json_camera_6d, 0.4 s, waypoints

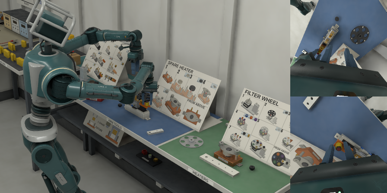R 11 33 2539, -1 91 41, -100 -2 2, 32. L -55 -147 2619, 0 91 41, 42 -37 83, 38. Base. Camera 1193, 1 -91 -42
{"right": {"position": [0.011, 0.033, 2.539], "rotation": [-0.025, 0.414, -0.910, -1.000, -0.016, 0.020], "gripper": 0.032}, "left": {"position": [-0.055, -0.147, 2.619], "rotation": [-0.906, -0.177, 0.384, 0.423, -0.372, 0.826], "gripper": 0.038}, "base": [0.000, 0.000, 0.000]}

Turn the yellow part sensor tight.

{"right": {"position": [0.011, -0.017, 2.517], "rotation": [-0.025, 0.414, -0.910, -1.000, -0.016, 0.020], "gripper": 0.032}, "left": {"position": [-0.055, -0.147, 2.618], "rotation": [-0.906, -0.177, 0.384, 0.423, -0.372, 0.826], "gripper": 0.038}, "base": [0.000, 0.000, 0.000]}
